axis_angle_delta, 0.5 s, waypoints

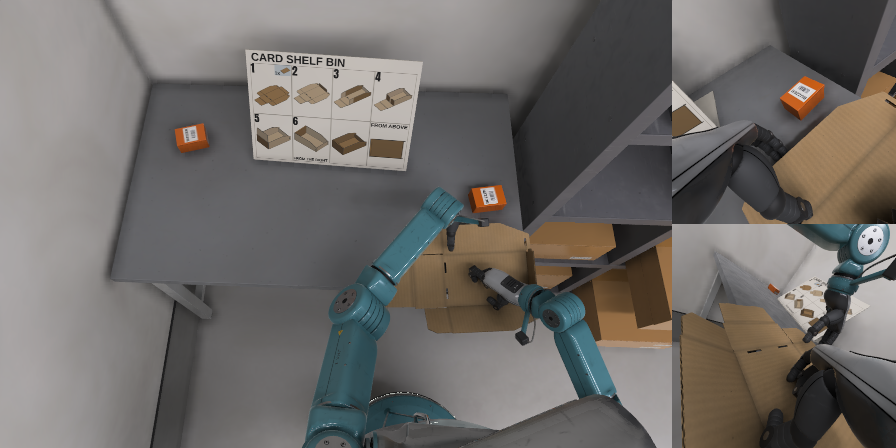R 459 -86 1, 7 20 -98, 72 67 19, 28, tips 17 17 107, 16 76 107, 6 44 75. L 586 -1 45, -36 -23 -90, -93 2 36, 68, tips 16 -5 124, 21 -87 125, 4 -88 125. Base. Camera 141 238 1167, 37 4 -93, 9 -100 -1

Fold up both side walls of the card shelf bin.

right position: 0.0 0.0 -0.6; rotation: -0.09 1.00 -0.01 7.7; gripper: 2.8; thumb: -0.2 0.0 0.0; index: -0.1 0.0 0.1; middle: 0.0 -0.1 -0.1
left position: -1.9 -0.2 -0.5; rotation: 0.36 0.84 0.41 0.1; gripper: 6.8; thumb: 0.0 0.0 0.0; index: 0.0 0.0 0.0
base: 0.0 0.0 0.0
